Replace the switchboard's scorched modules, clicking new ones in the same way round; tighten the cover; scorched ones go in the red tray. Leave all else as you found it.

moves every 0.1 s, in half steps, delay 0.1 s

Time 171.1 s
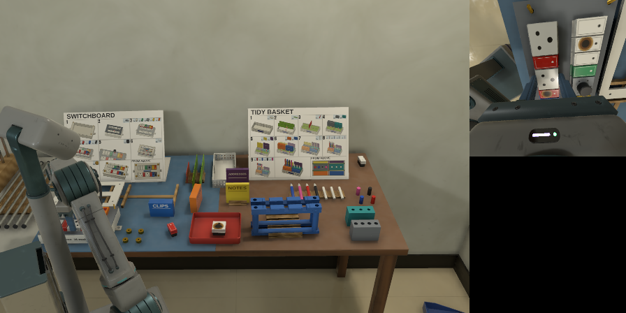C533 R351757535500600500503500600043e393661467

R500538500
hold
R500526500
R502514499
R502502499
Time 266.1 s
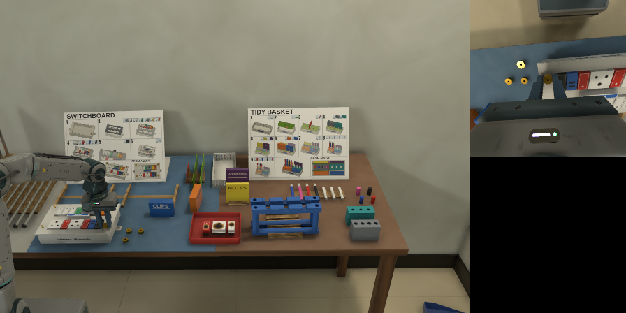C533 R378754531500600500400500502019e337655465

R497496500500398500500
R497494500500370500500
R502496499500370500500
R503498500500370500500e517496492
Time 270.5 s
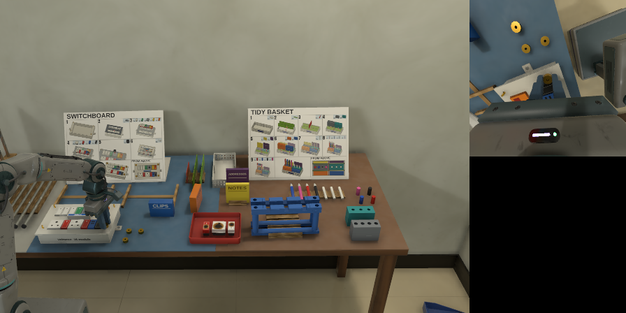C533 R378754531500600500448500415017e342654462

R497500500501632502500
R497500500500632500500
R499500498500624500500
R499500498500584500500
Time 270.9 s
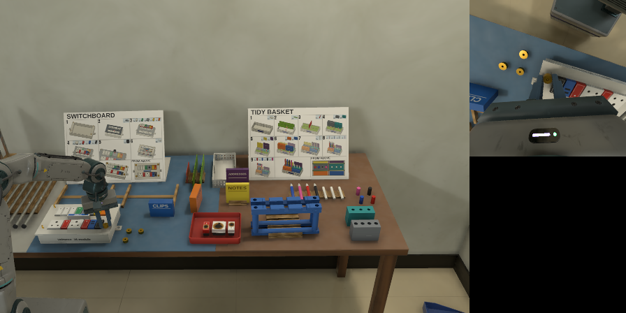C533 R378754532500600500401500484019e338655465

R499500498500538500500
hold
hold
R497498500500452500513
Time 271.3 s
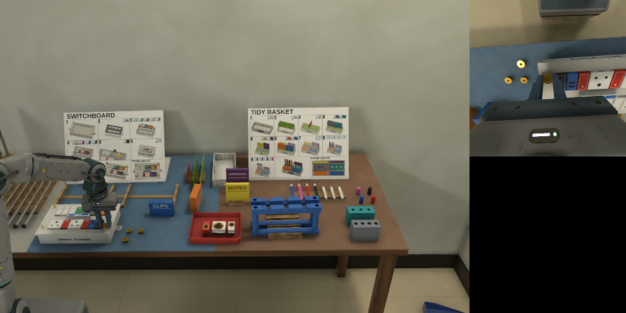C533 R378754531500600500400500500019e337655465

R497496500500402500500
R500498500500374500500
R503500500500372500500e519496495
R503502500500372500500
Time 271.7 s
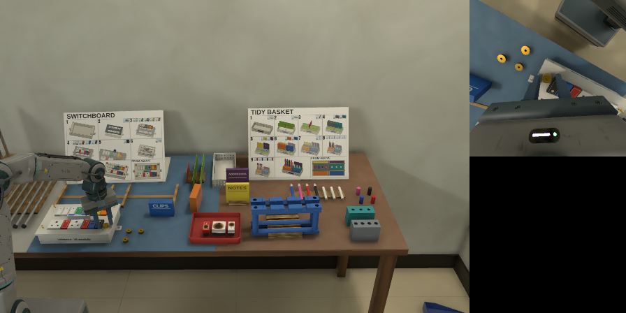C533 R378754532500600500427500432032e341654463

R500502500500370500500
R502502499499370498500
R499500498499384498468
R499500498500460500500
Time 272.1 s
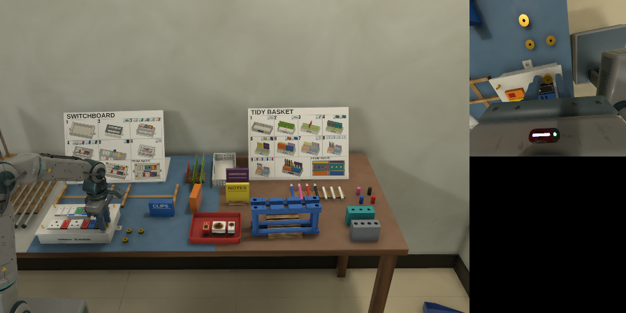C533 R378754531501600500505500400019e345653461

R500500500500542500500
R500500500500592500500
R500500500500604500500e479504509
R500500500501604502500
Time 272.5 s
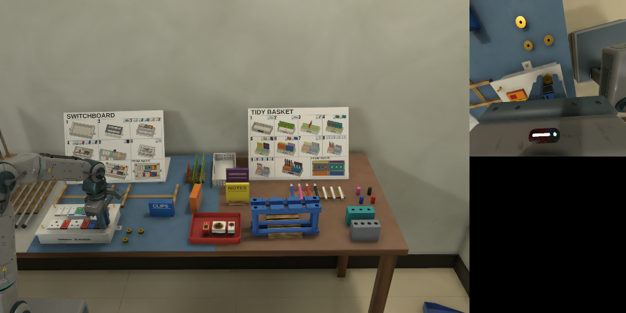C533 R378754532500600500462500408018e343654462

R499500498501602502500
R502500499500606500500
R500500497500600500500
R499500498500566500500
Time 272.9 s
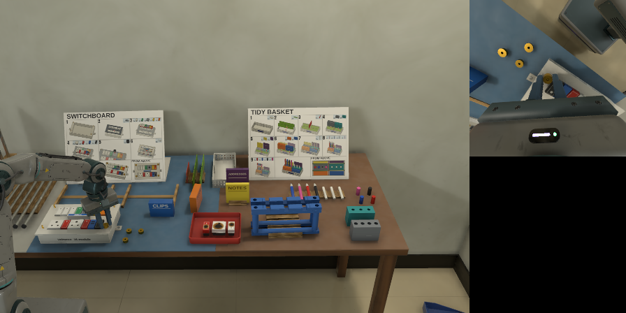C533 R378754532500600500412500453018e340654464

R499500498500528500500
hold
hold
R499500498500500500515
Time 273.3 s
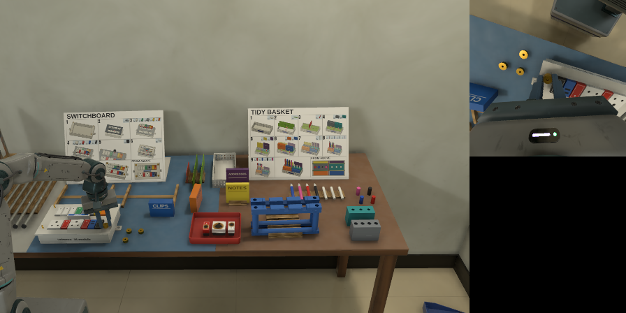C533 R378754532500600500406500465017e339654464

hold
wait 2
R500496500
R500486500
R503474500500496500500
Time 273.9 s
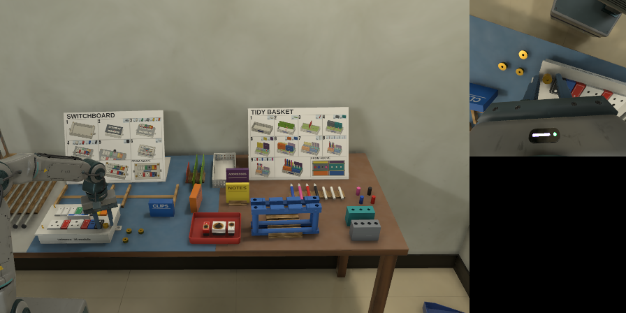C533 R378754531500600500406500465032e339654463

R514468504500474500500
R526470507500444500500
R538480513500412500500e519506511
R545490515500390500500
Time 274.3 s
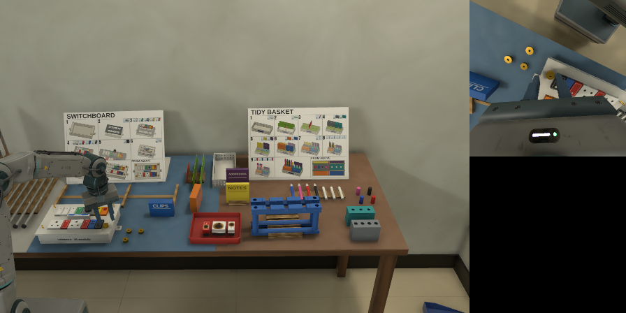C533 R381748533500600500418500443032e342654463

R547500516499380498500
R547508516499378498500
R540522514500376500500
R533534512498376501500
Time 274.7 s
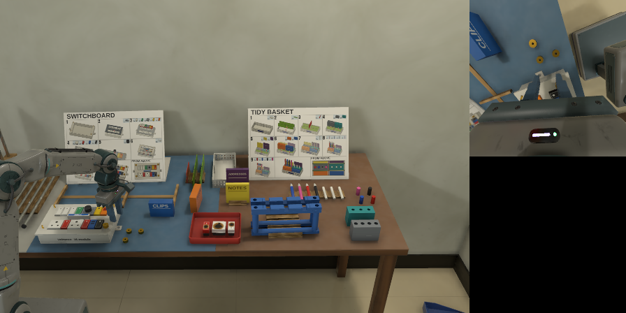C533 R391749536500600500486500401032e349656467

R523542507500376500500
R515546506500380500500
R508542501500398500500e520510512
R504534502499422498500
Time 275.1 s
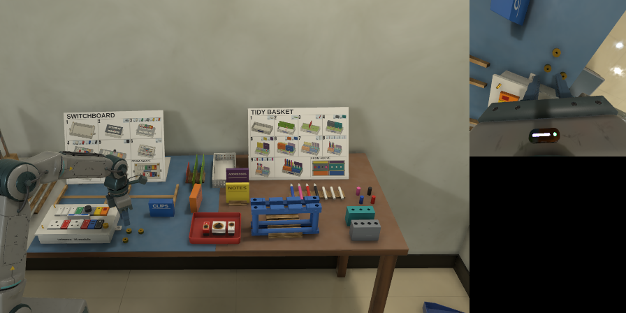C533 R395757537500600500564500423032e356659470

R500518500500456500500
R500508500
R502500499500498500500
hold
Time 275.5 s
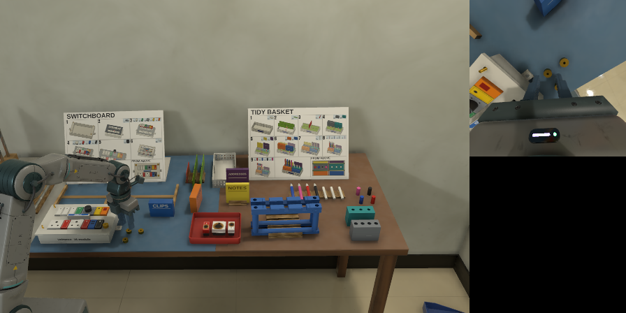C533 R395761537500600500582500443032e357659471

hold
R503512500
R501526502
R501534502
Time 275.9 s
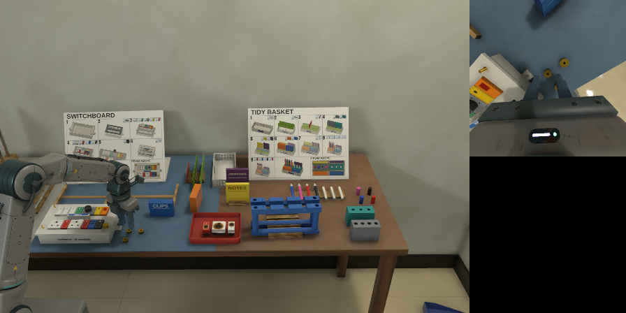C533 R395762538500600500582500443032e357660472

R500530503
R501520502
hold
R500500500
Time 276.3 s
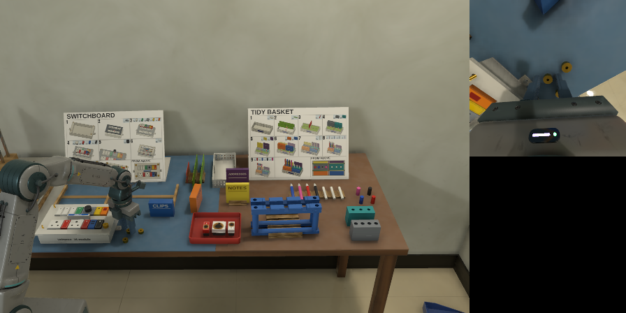C533 R396767538500600500582500443032e358662474

hold
R500498500500500500468
R500500500
hold
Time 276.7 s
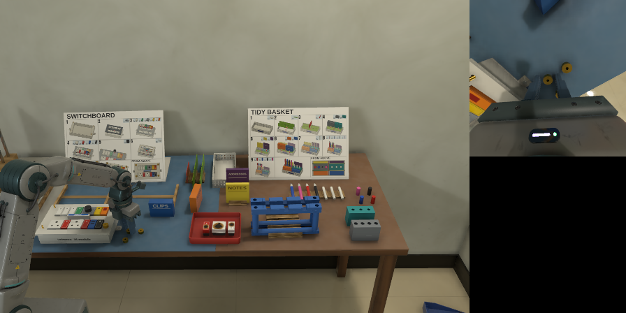C533 R396767538500600500582500443018e358662474

hold
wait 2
R499486498
R499470498500494500500
R499442498500470500500
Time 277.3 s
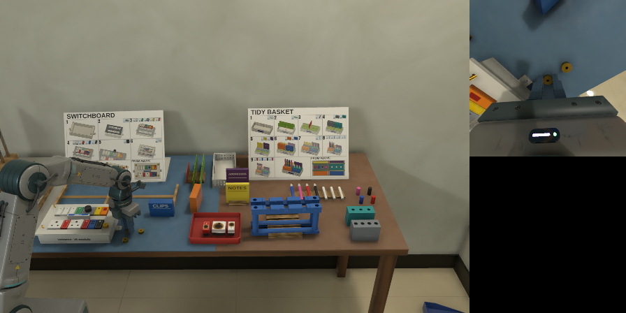C533 R395765538500600500583500444018e357661472

R494422499500442500500
R480412498500412500500
R461416496500392500500
R437438495500382500500
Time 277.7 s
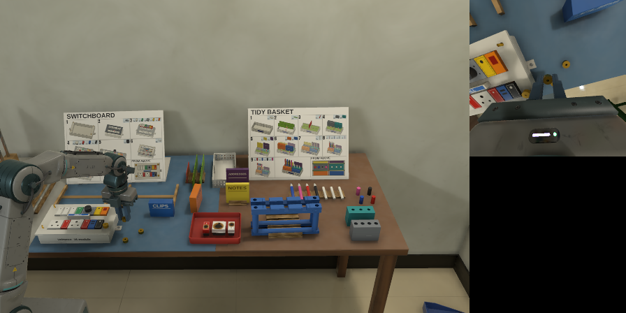C533 R392749538500600500600500495018e357656464

R417460493500382500500
R406484491497380500500
R401496492497380500500e474486477
R401500492498380501500
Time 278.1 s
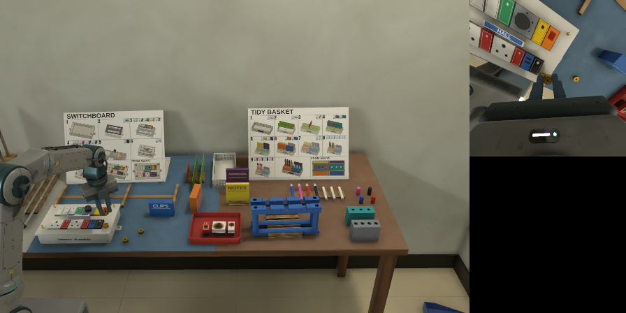C533 R374744536500600500571500571018e353652457

R401500492500382500500
R403500491500382500500
R401502492500380500500
R400500494498380501500
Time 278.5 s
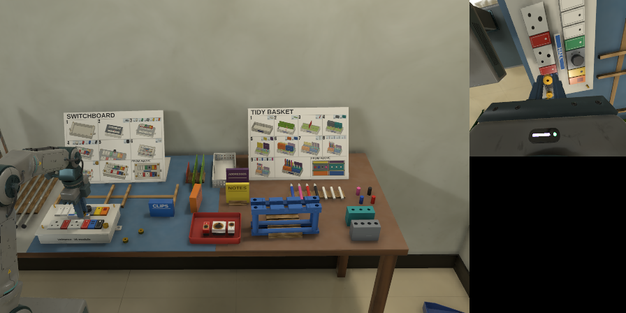C533 R354744535501600500496500600018e349651454

R401500492498380501500
R401500492498382501500
R403502491500382500500
R407510493500386500500e483502508
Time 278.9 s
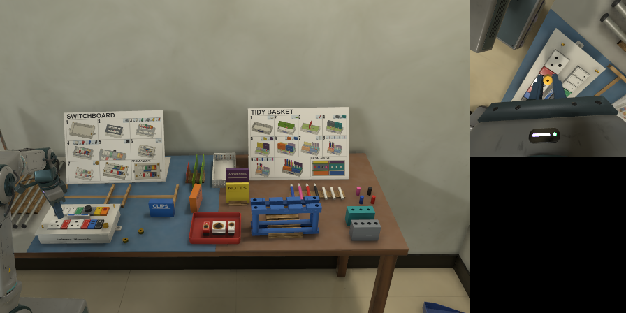C533 R334744533501600500424501565018e347650453

R415520494500396500500
R442528495498428501500
R473528499500462500500
R493518501501486502500
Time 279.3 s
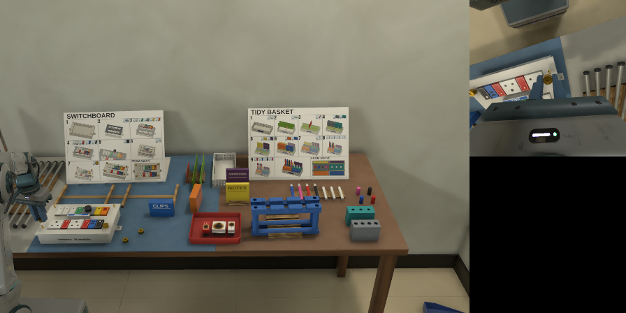C533 R322749533501600500402501517018e345651457

hold
hold
hold
hold
R500502497499476498500
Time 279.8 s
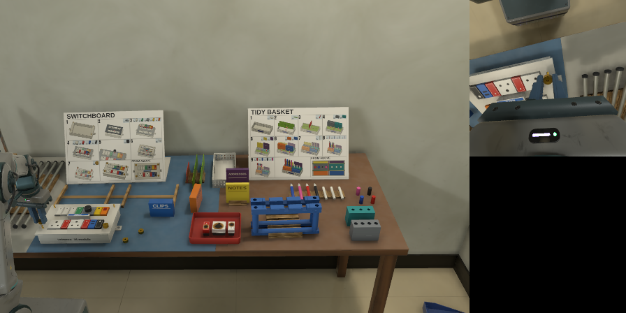C533 R322750533500600500401500515018e345652457

R499506496497456500500
R500508497498462501500
R499506498
R500506500
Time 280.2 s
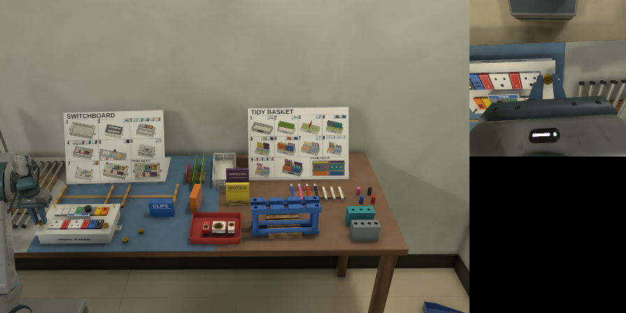C533 R322751532500600500400500494018e347652458

R500508500500500500500
R500508500
R500508500
R500508500
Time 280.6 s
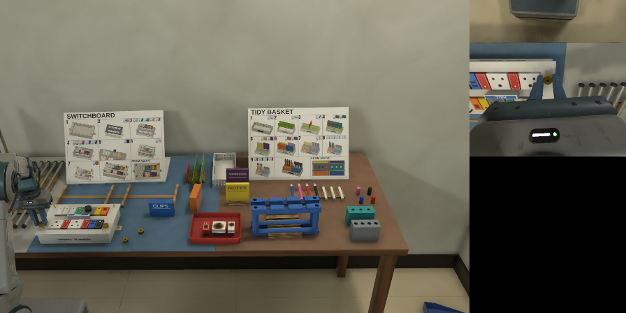C533 R322752532500600500400500494018e347652459

R502510499
hold
hold
hold
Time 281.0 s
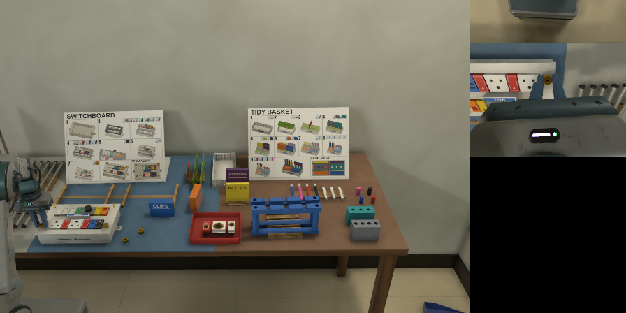C533 R322753532500600500400500494017e347652459

R500500500502550499500
R500500500502598499500
R501500502502626499500
R501500502500628500500
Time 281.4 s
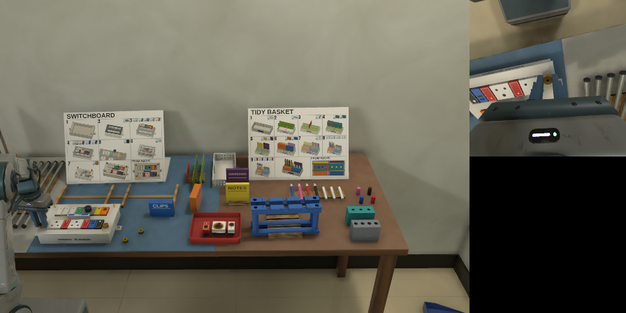C533 R322754532500600500406500535017e345652459

R503500500500630500500e478498495
R503500500502630499500
R503500500502630499500
R502500499502630499500
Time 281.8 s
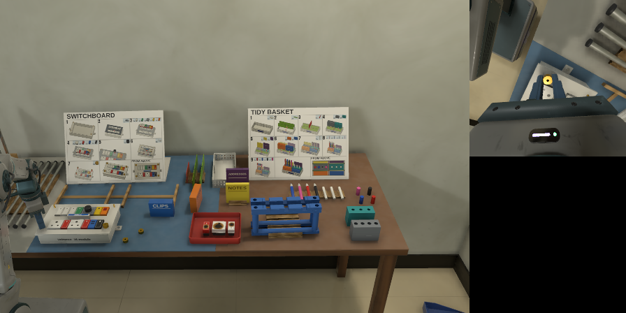C533 R322754532500600500468500595017e341652458

R502500499500630500500
R502500499500630500500
R503500497500630500500
R503500497500630500500
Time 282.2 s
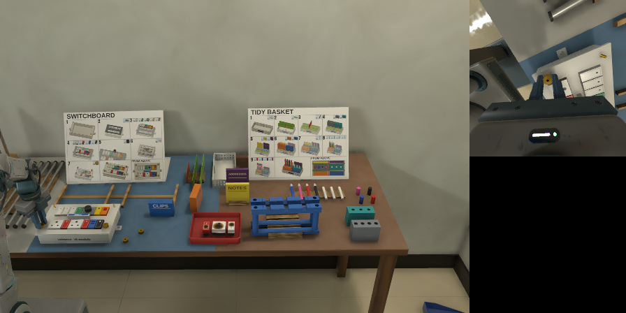C533 R322754533500600500554500584017e339652458

R502500496502630499500e481498495
R502500496500630500500
R502500496500630500500
R502500496500630500500
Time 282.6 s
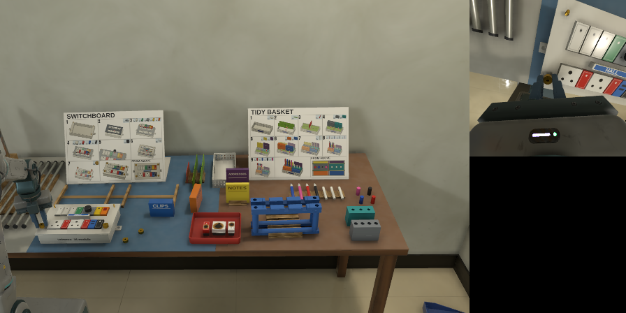C533 R322754533500600500600500510017e336651457

R500500497500630500500
R500500497500630500500
R499500496500630500500e482502497
R499500496500630500500
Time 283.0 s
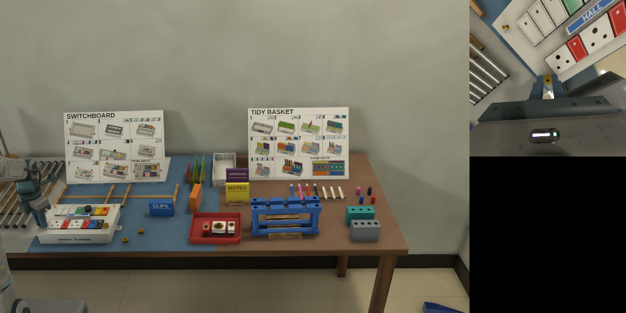C533 R322754533500600500570500428017e333652457

R499500496500630500500
R499500498500630500500
R499500498500628500500
R499500498503628500500
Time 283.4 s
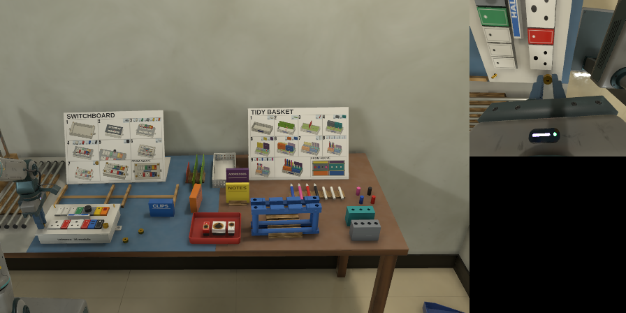C533 R322754532500600499488499401017e331652456

R499500498503630500500e497498497
R499500498500622500500
R499500498500580500500
R500500500500534500500
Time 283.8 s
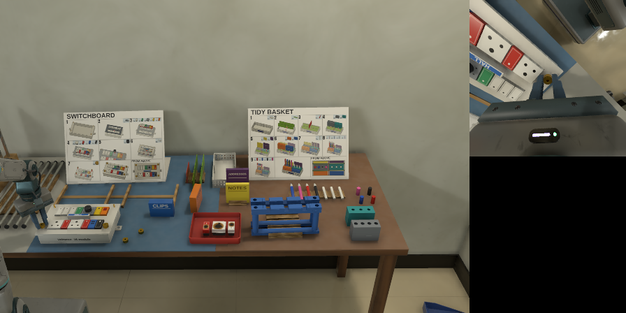C533 R322754532500600500418500443017e330652456

hold
hold
R500496500500450500515
R500494500500400500500
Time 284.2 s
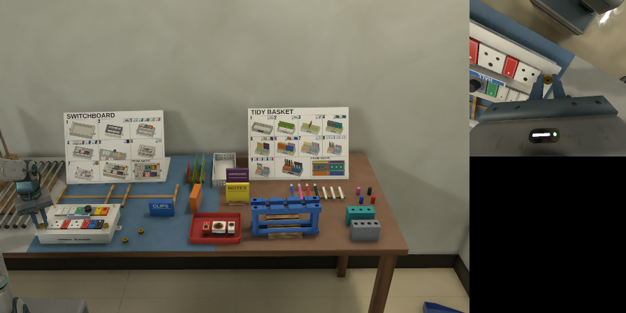C533 R322754532500600500415500448017e330652456

R500492500500372500500
R500496500500370500500
R500498500500370500500
R500500500500370500500
